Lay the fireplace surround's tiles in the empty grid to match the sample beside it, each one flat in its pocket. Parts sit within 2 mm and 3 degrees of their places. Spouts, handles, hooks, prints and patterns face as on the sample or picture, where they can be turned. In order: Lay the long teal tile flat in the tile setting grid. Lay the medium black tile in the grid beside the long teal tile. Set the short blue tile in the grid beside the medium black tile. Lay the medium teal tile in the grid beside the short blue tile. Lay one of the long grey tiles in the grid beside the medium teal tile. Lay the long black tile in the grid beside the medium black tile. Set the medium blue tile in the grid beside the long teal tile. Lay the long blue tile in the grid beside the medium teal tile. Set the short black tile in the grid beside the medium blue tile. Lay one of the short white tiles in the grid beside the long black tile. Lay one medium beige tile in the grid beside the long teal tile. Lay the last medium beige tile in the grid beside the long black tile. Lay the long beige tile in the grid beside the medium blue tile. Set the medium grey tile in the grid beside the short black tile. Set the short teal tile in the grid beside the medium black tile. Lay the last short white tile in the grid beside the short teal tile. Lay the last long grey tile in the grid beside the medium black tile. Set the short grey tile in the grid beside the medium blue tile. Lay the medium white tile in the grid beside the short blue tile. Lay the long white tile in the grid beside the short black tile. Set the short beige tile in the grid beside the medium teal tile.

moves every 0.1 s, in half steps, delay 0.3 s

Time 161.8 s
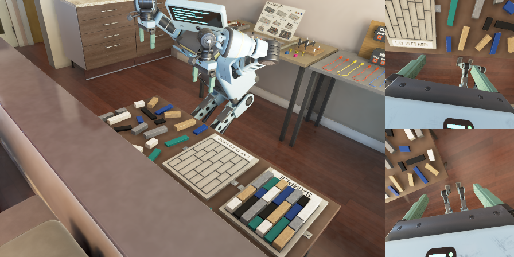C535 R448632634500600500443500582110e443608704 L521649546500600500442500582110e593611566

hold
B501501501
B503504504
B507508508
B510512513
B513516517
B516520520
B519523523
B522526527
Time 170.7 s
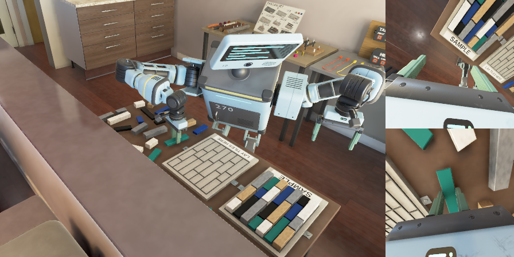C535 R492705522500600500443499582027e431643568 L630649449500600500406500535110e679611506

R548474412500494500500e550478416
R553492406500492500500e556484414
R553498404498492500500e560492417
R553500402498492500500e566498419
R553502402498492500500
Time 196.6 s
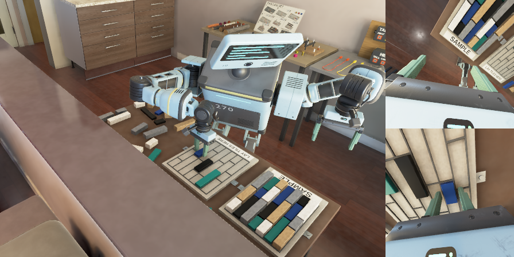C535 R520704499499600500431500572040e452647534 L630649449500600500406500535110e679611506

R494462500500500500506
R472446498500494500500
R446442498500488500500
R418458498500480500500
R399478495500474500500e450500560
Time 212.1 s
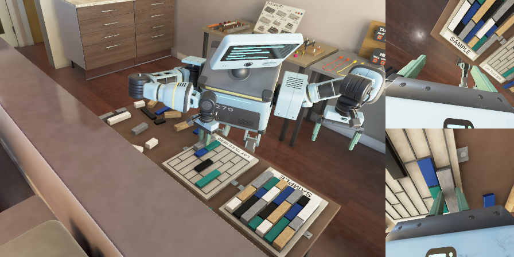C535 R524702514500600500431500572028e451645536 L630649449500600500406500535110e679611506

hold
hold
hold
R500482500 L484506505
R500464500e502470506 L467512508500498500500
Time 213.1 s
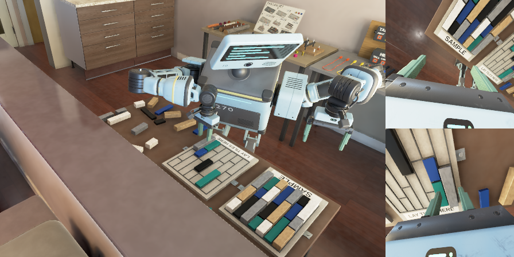C535 R524693514500600500431500572041e451640537 L621652452500600500406500533110e677609505

L406534525500486502500e451496465
L406534525500486502500e453512453
R500500500 L407534523500488502500e450522447
L408536525500488500500e444528444
L410536525500488500500e442530446
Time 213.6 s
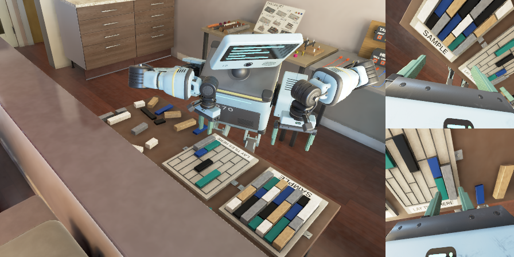C535 R524685514500600500431500572041e452636538 L596660458500600500402500521110e663604499

L417538522500490502500e442532452
L429540519500494502500e449536458
L455536511e467536466
L478528506e487524481
L494516502
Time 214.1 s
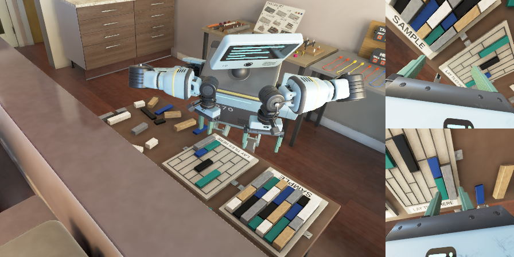C535 R524686514500600500431500572041e452636538 L572671465501600500401501511110e648611484

hold
hold
hold
B499499497
B495495489
B490490477
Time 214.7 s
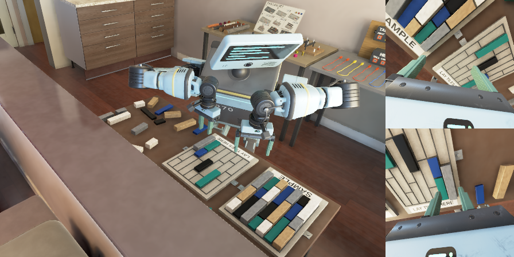C535 R524685514500600500431500572041e452636538 L568675466500600500401500511110e643616480

B485485464
B480481453
B476477444
B473474436
B470472430
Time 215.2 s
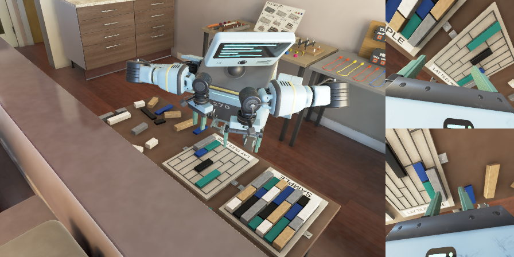C535 R515685525499600500437500578041e446636551 L555676473500600500402500519110e633616480

B468471426
B467470423
B467469423
B468470425
B470472429
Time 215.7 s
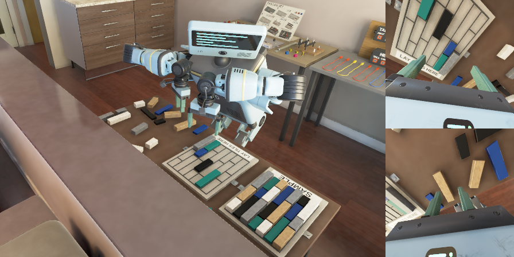C535 R493686563500600500459500591041e434636603 L518676503500600500410500543110e598616489

B472475435
B476478444
B480481453
B485485464
B490490475
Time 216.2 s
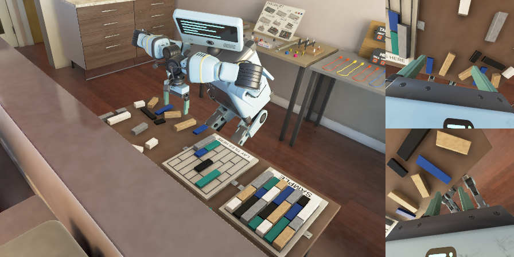C535 R482685607500600500485500599041e435636664 L490675543500600500424500566110e562616509

B495495487
hold
hold
hold
hold
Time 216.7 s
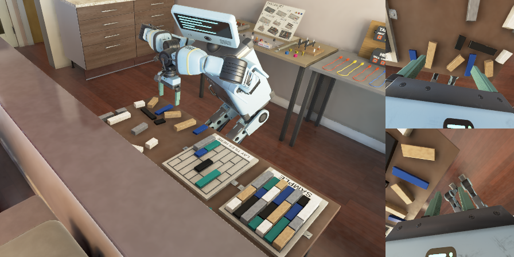C535 R481685625500600500495500600041e441636690 L482675560500600500432500573110e548616521

R498500504
R493498515
R484494531500498500500
R472490552500494500500
R463486571500492500500
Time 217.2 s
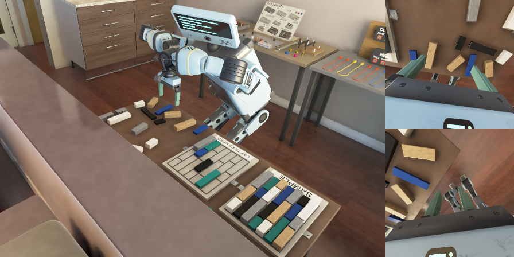C535 R480685625500600500495500600041e441636690 L482675559500600500431500573110e548616521

R456484583500488500500e508512606
R454484588500484500500e516514609
R452484592500484500500e524520613
R452484590500484500500e532520606
R452484590500482500500e539520601
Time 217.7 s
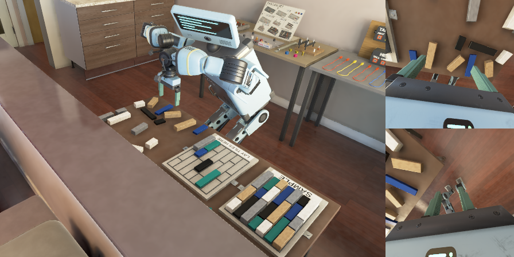C535 R471682642500600500487500599041e441638709 L482676559500600500431500573110e548616521

R452484590502482502500
R452484592502484502500
R452482590500484500500
R450482590500484500500
R450484590502484502500
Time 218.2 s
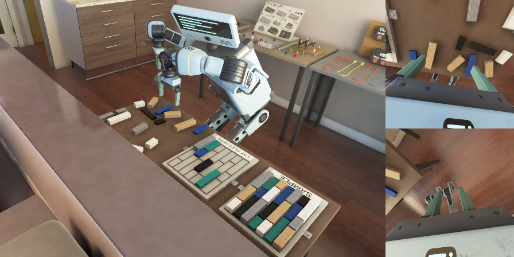C535 R458678667500600500471500596041e451644738 L482676559500600500431500573110e548616521

R452484592502484502500
R456484585502484500500
R466488563502490500500
R481494535
R486496523500498502500e515496511 Le500500500
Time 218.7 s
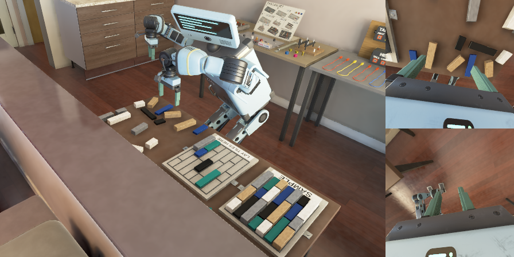C535 R446673692500600499457501590041e465651757 L482675559500600500431500573110e548616521

R486496523e515494509
R488494523e515492509 Le500500500
R488496523502498500500e513494507
R487496521e510498505
R493500511500500500500e506500504
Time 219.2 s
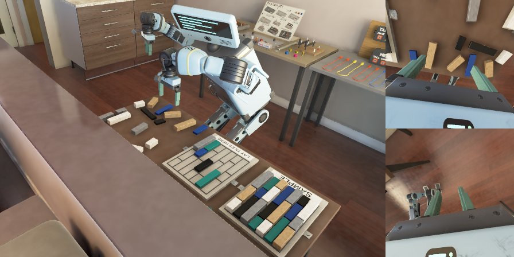C535 R441671701500600499454500589041e471652762 L482675559500600500431500573110e548616521

Re504500502
R500500500
hold
hold
hold
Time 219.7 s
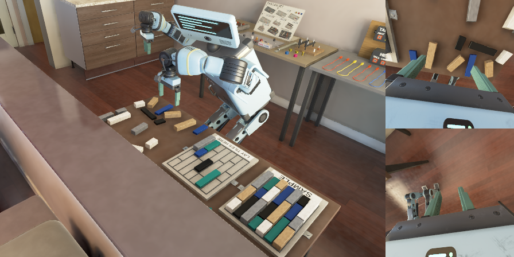C535 R439671705500600499453501588041e473651764 L482676559500600500431500573110e548616521

L500500498
L502498494
L503494490500500502500
L505492486e516492497
L507492481498500502500e522488498
L510488477498500504500e526488496
L512486473500500504500e532490494
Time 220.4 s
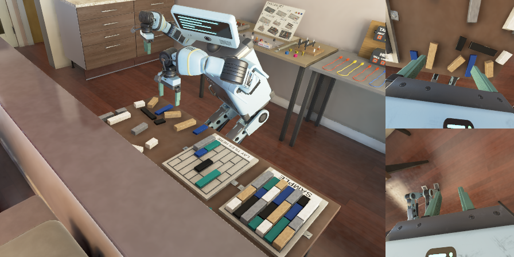C535 R439671705500600500453500588041e473651764 L482675558500600500431500573110e549616520

L514484469500500506500e536490493
R500500500 L516484467498500506500e540490493
L518480465498502506500e544488495
L521478460501502508500e550488494
L523478458501502508500e556492492
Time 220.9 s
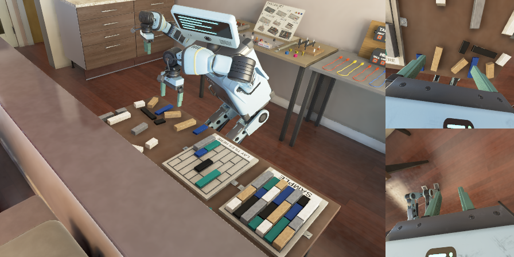C535 R439671705500600500453500588041e473651764 L485672551496600500432497573110e557613519

L527478458503502510500e558494494
L529480460503502510500e562498494
L531478460503502512500e566502493
L533478460505504514500e568506493
L535480463505506514500e570510495
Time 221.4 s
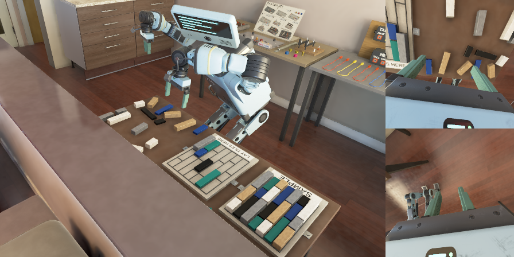C535 R439671705500600500453500588041e473651764 L491666541488599500433492574110e571611517

L536484467505506514500e570516495
L534486469507508516500e570522495
L534488473507510520500e570530495
L533490480508512522500e568538493
L531494486510514521500e562544494
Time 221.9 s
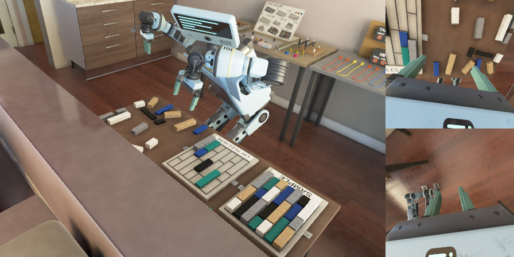C535 R439671705500600500453500588041e473651764 L500661531476597506438480576110e589613515

L525496490510516521500e556548494
L520498499510518523500e550554492
L516498505510520527500e544558493
L513498509508522529500e537566491
L509496513504526530500e525574488
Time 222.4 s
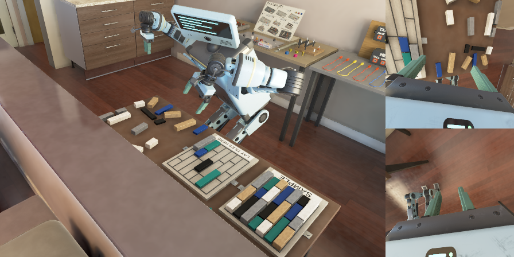C535 R439671705500600500453500588041e473651764 L509659526458589518454462580110e607624514

L505494518498532530500e515576487
L502492524494534530500e503576486
L498490530492536531500e493576484
L493488537490538533500e481578485
L487486545490540535500e467574482
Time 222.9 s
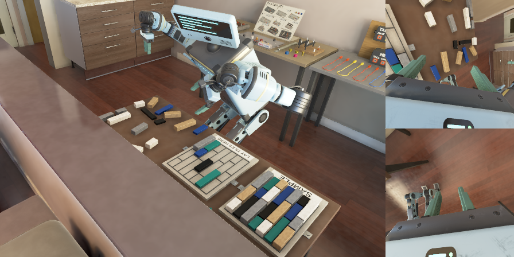C535 R439671705500600500453500588041e473651764 L511657529442574534487450585110e616643511

L484484549488542535500e457568483
L477486548490540531500e441562482
L466492535498532524500e431554485
L453500521503526516500e419550488
L445506522503526510500e407540489
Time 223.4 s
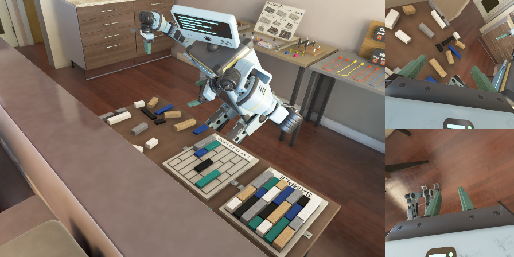C535 R439671705500600500453500588041e473651764 L509654540436558551533461586110e609663506

L438508533500526506500e401530493
L437510539496526502500e398514497
L437514539496522496500e404498501
L437524539493520488500e404492505
L437526543489520487500e405482511
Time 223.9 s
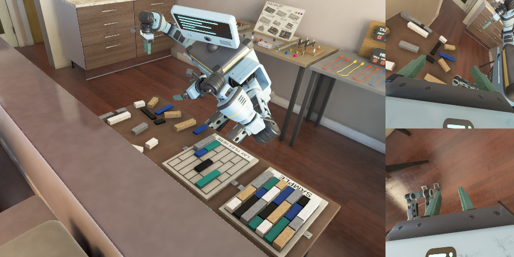C535 R439671705500600500453500588041e473651764 L496654549445549568561468573110e585675503

L441526546485518485500e409474515
L447526548483516485500e415468518
L451524548479516485500e419462522
L455522545477516488500e424456526
L459524543475514488500e428452529
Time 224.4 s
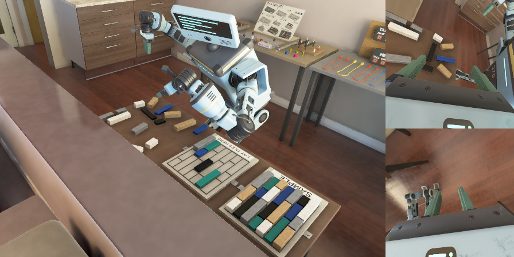C535 R439671705500600500453500588041e473651764 L479660561465560572572468562110e559672505

L465524539471512488500e436450531
L468520532471510488500e444448532
L472518526471508488500e450448534
L474516522469506490500e454450535
L477514516469506492500e460452535
